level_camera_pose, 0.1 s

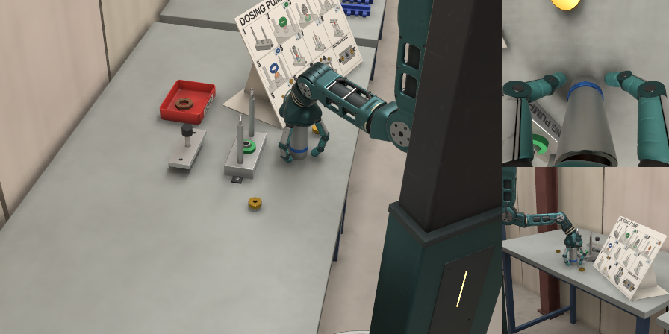R 122 1058 1420, 0 100 0, 36 0 -93, 60, tips 0 -38 153, 33 19 152, -33 19 153. Base. Camera 1075, 0 62 79, 100 -1 0
R531765605500600500536500407060t500500500i500500500m500500500 B500500500

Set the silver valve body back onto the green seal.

R531765605500600500536500407049t500506500i496498500m505497500
